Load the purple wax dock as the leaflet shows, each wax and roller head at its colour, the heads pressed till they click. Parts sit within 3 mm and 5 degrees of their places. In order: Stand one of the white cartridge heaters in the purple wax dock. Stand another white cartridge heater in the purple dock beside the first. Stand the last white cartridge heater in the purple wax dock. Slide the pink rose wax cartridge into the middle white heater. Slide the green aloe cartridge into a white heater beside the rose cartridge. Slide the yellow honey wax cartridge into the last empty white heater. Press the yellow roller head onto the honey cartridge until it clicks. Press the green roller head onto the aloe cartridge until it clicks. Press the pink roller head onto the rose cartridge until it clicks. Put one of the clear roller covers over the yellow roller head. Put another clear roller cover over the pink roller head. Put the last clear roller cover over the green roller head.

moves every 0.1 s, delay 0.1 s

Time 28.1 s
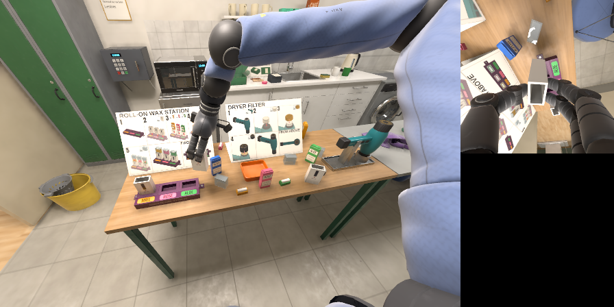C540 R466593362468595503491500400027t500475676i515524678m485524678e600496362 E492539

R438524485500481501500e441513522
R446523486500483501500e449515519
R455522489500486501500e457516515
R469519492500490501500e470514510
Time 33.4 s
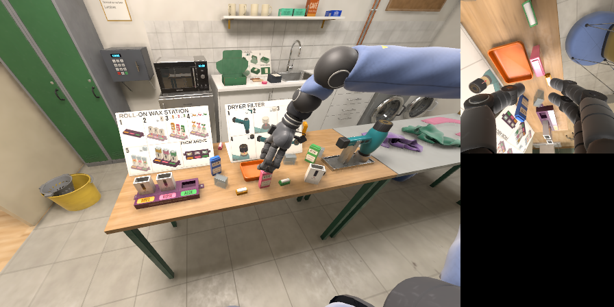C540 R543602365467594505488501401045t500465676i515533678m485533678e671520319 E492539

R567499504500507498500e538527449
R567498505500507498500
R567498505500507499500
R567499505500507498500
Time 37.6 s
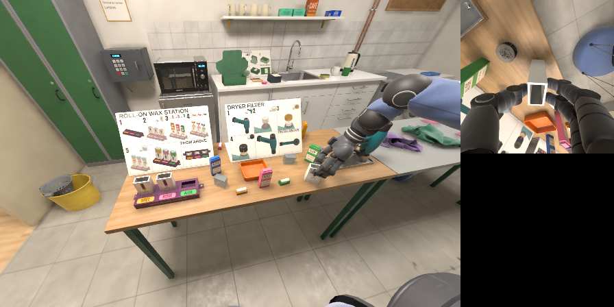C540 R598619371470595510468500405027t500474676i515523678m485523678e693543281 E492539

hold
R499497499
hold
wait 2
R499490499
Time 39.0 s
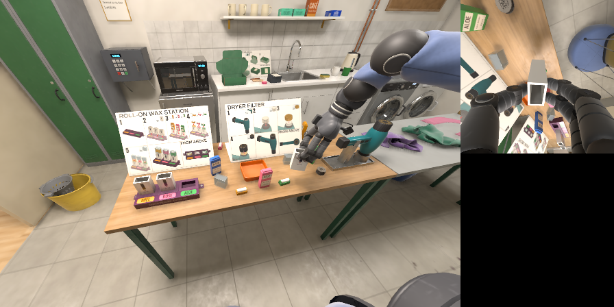C540 R568592369470595507480501402027t500474676i515523678m485523678e681517299 E492539

R437476495499493501500e469461533
R434485495499493501500e465463535
R432492494500492501500e463468537
R432499494500492501500e461475539
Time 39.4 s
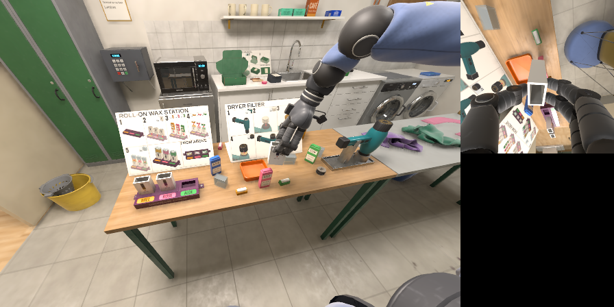C540 R542585367470595503490500400027t500474676i515523678m485523678e665499315 E492539

R433504495500493502500e458480539
R433509495500493502500e455485540
R433511494500493501500e451488542
R434514494500493501500e449492542
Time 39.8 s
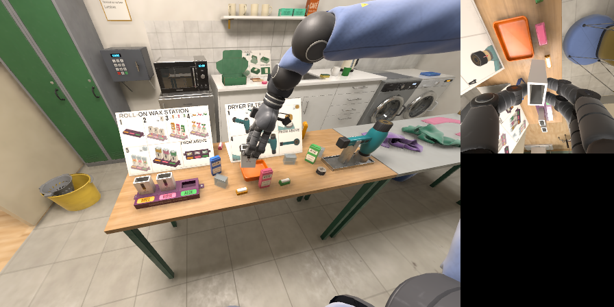C540 R514589364470595500501500400027t500474676i515523678m485523678e643489333 E492539

R434514495501493502500e447496540
R433515495501493502500e445497538
R433516495500493502500e442500536
R435517496500493501500e441503534
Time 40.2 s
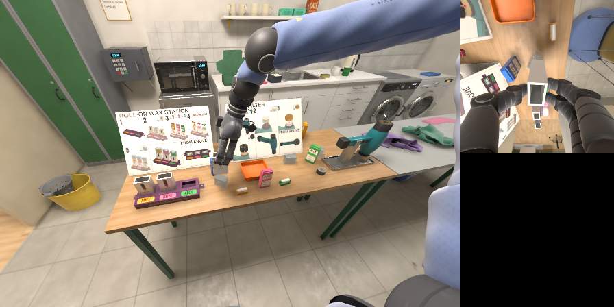C540 R487596362469595496511500401027t500474676i515523678m485523678e618486349 E492539

R437518496501494501500e441506531
R443517496501494501500e447508526
R452516496500495501500e456510521
R468515498500497501500e471511515
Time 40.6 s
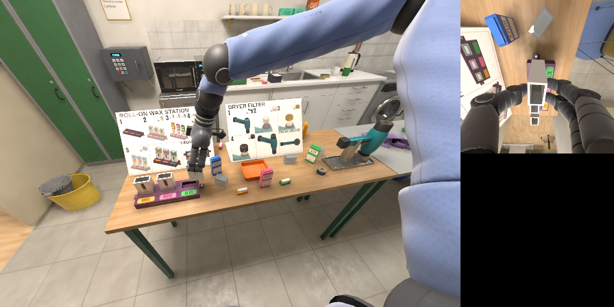C540 R464603360470595494520500402027t500474676i515523678m485523678e594487360 E492539

R481512499e484510510
R492506500e495507506
R497501499501500501500e500504503
R499499499e503503501
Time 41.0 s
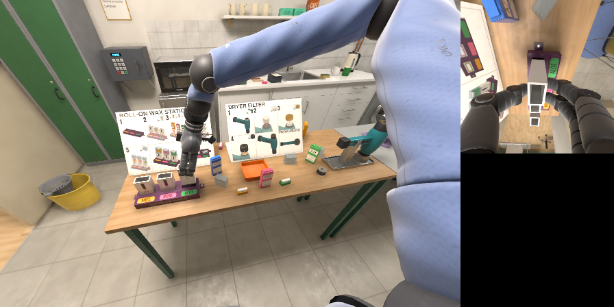C540 R459607360469595494521500402027t500474676i515523678m485523678e588490362 E492539

Re502503501
hold
hold
hold
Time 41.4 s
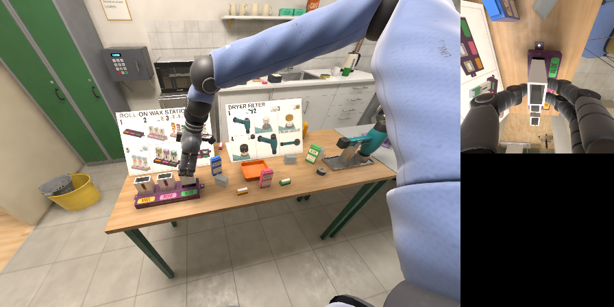C540 R458607360469595494521501402027t500474676i515523678m485523678e589490362 E492539

R500500499
hold
R499499499
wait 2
R499501498
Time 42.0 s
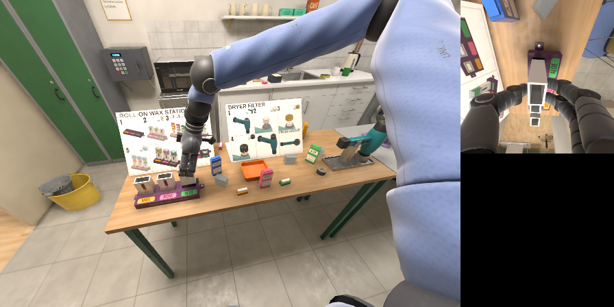C540 R458607360469595494521501402027t500474676i515523678m485523678e589490362 E492539

R498504498499500501500
R498506498
R499507499
R499507499
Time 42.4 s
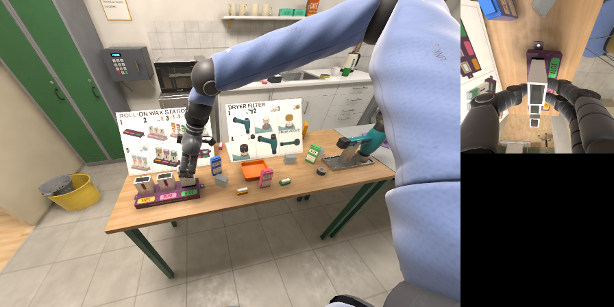C540 R458610360468595493521500402027t500474676i515523678m485523678e589492364 E492539

R499507499
R499508498
R499509498
R499508499
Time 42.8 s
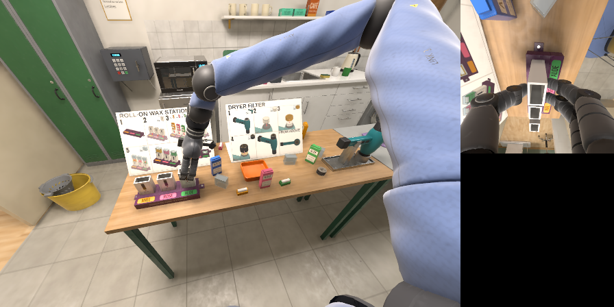C540 R458614360468595493521500402027t500474676i515523678m485523678e588495365 E492539

R499506499e499503501
hold
R500500499
hold
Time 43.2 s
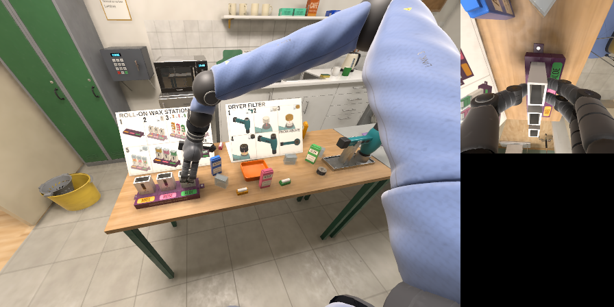C540 R458616359468595493521500402027t500474676i515523678m485523678e587495365 E492539

hold
R499499499t500511497i500492498m500491497
Rt500504499i500497499m500497499
Rt500499500i500501500m500501500
Rt500498500i500502500m500502500
Rt500497500i500503500m500503500
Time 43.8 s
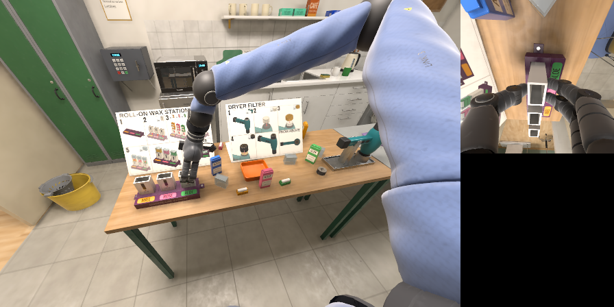C540 R458616360468595493521500402030t500472676i515525678m485525678e587495365 E492539

Rt500496500i500504500m500504500
Rt500493500i500507500m500508500
Rt500495500i500506500
Rm500504500
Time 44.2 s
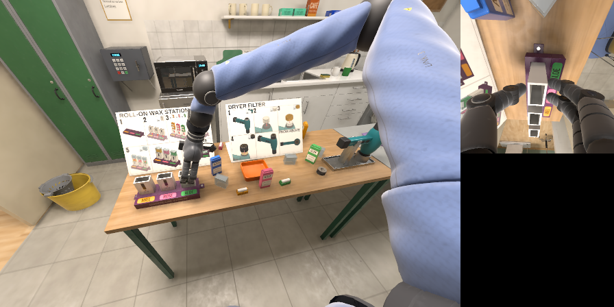C540 R458616360468595493521500402043t500466677i515531678m485532678e587495365 E492539

Ri500502500
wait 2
R500492499
R504484500
R517476500
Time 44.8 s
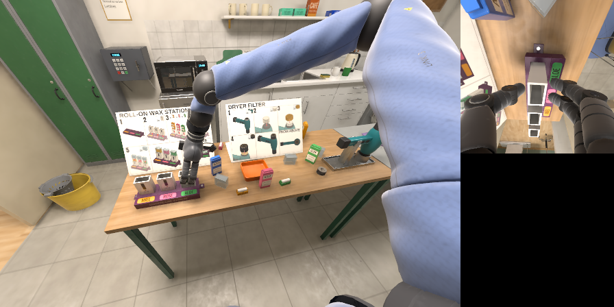C540 R458614360468595493521500402045t500465677i515533678m485533678e589494364 E492539

R533473501500499499500t500504500i500496500m500495500
R548476502t500505500i500495500e550489478
R558482502500499499500t500501500i500499500m500499500e556493474
R561487502501498498500t500505499i500496499m500496499e559498473
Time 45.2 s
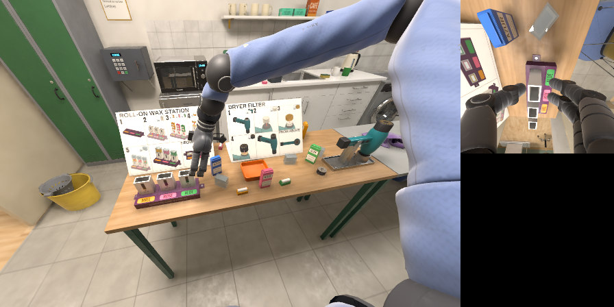C540 R474605361468595493522500402038t500469677i515530678m485529678e608489356 E492539

R562489502t500501500i500499500m500499500e558502472
R562491502500498498500t500505499i500496499m500495499e556505470
R563492502t500509497i500492498m500492498e556507467
R564494502500498498500t500499500i500500501m500501500e553509465
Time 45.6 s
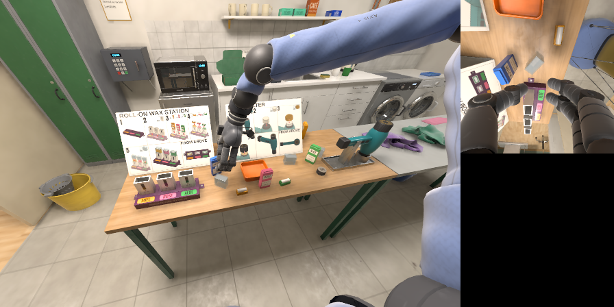C540 R500601362470595493524501403032t500472676i515527677m485526677e633491343 E492539

R563493503500498497500i500503501e550510465
R563494503e546514465
R561496502500499497500t500498501e545515465
R554498501e538514468
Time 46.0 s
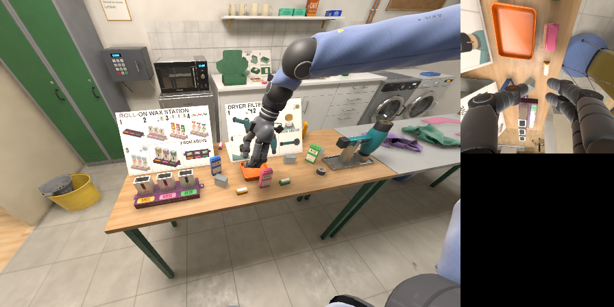C540 R527598364471596493526500403034t500471676i515528678m485528678e654496327 E492539

R544500501500499498500e529513474
R531503501500499498500
R519505500
R509504500
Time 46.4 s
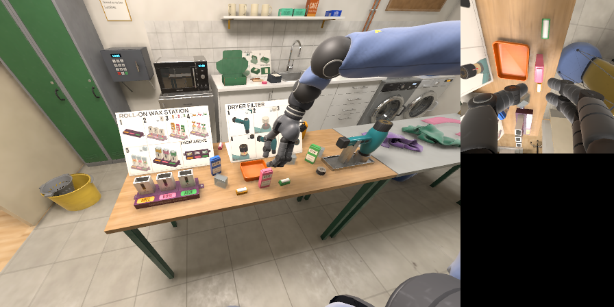C540 R543599365472596492527500404035t500470676i515528678m485528678e663501319 E492539

R502501499
R499499499
hold
R499500499
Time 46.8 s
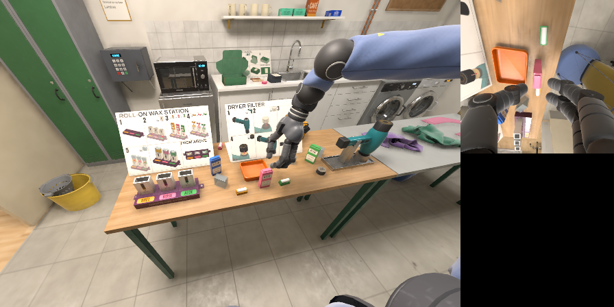C540 R545600365473596492527500404035t500470676i515528678m485528678e663501319 E492539

R498504498
R496509497501500499500
R494517497
R492522497
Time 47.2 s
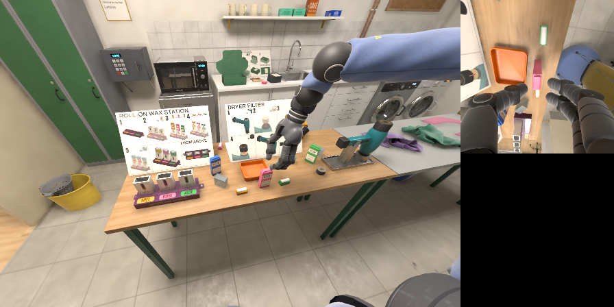C540 R544604364474596493527500404035t500470676i515528678m485528678e662503322 E492539

R493521497e498508508
R495517497t500503500i500497500m500498500e499506505
R496511497t500504499
R497508498t500502500
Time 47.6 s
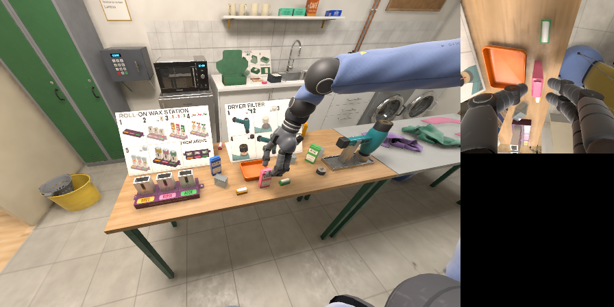C540 R542612364474596493527500404033t500472676i515527678m485527678e660504325 E492539

R498503499t500504499i500497499m500497499
Rt500499500i500500501m500501500
Rt500499501i500500501m500500501
Rt500503501i500496500m500497501
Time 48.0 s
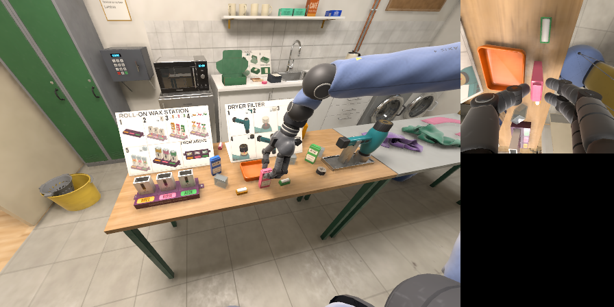C540 R542614364474596493527500404030t500474676i515525678m485526678e660505325 E492539

R499499499i500494499
Rt500505500i500494500m500495500
Rt500505500i500495500m500495500
Rt500501500i500495500m500495500
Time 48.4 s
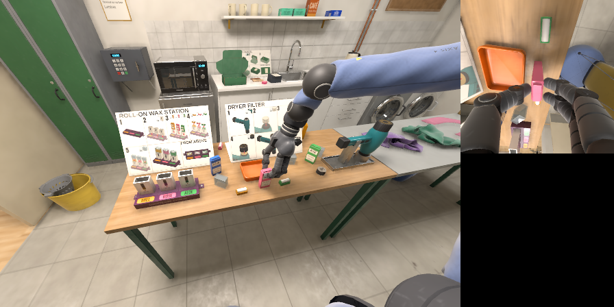C540 R542614364474596493527500404020t500478677i515520678m485521678e660505325 E492539

Ri500501500m500498500
Rt500507497i500496498m500496498
Rt500513495i500492497m500493497
Rt500517494i500488496m500490496
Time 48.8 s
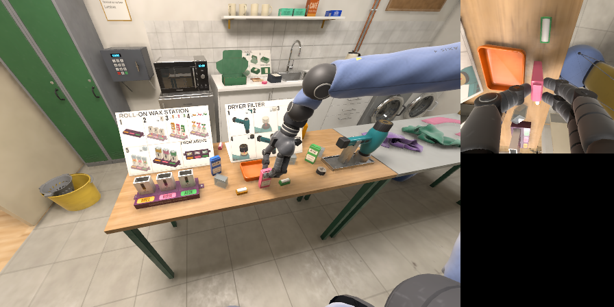C540 R542614364474596493527500404018t500479676i515519678m485520678e660505325 E492539

Rt500515494
Ri500488496
Rm500489496
R499499499
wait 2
R498491498
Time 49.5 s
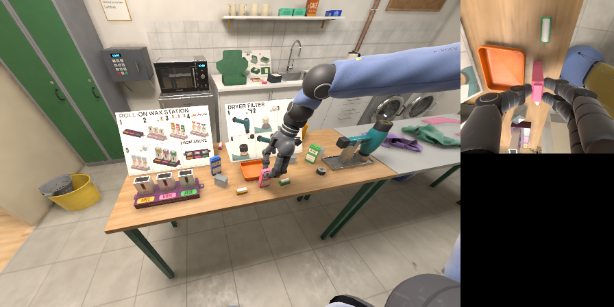C540 R542614364474596493527500404017t500480676i515519678m485520678e660505325 E492539

R494482498
R479473497
R462469496500501500500e476477513
R447468495e464471521
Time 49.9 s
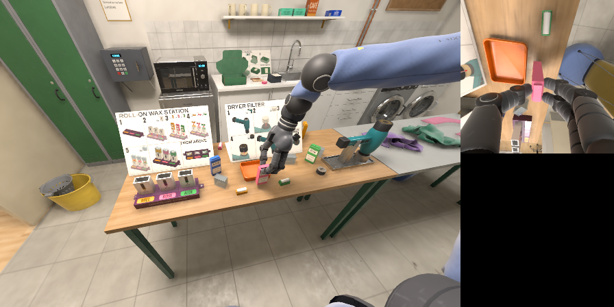C540 R533605363474596493527501404017t500480676i515519678m485520678e654499328 E492539

R440470495e457472525
R438472494499501501500e455474524
R437475494e454477523
R436476494500501501500e451479523
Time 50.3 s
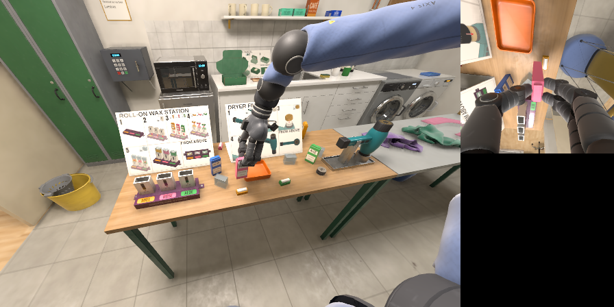C540 R509593361474596493525500403017t500480676i515519678m485520678e634486338 E492539

R436478494501501501500e449481522
R435479495500502501500e448483520
R434481494e446486519
R434485494500501501500e444489518
